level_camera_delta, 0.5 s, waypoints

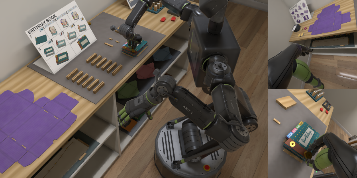R -24 1112 1420, -1 100 0, 50 1 86, 15, tips 16 24 125, 24 56 126, 6 51 125, -10 43 56, -22 42 51. L -8 891 680, 0 100 1, 100 0 4, 96, tips 15 12 123, 21 -106 124, 4 -106 125, -13 -107 122, -28 -104 102. Base. Camera 1990, -1 73 69, 100 2 0

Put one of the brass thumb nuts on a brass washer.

R502504503501500500486t500510498i499493497m499496498r500500500l501499501 L499501499499500500500 B500500500
